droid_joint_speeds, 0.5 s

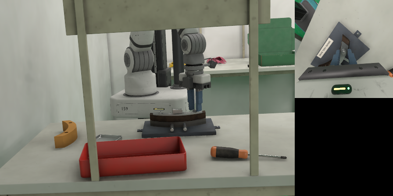R joints -43 24 118 0 39 76, 390 311 926, 0 -1 -100, 53 85 -1, 24. Torso joints 498. Camera 1737 568 1255, -93 -30 -21, -29 95 -6

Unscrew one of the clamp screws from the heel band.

[0.01, 0.01, -0.01, 0.02, 0.00, 1.55, 0.78, 0.000]
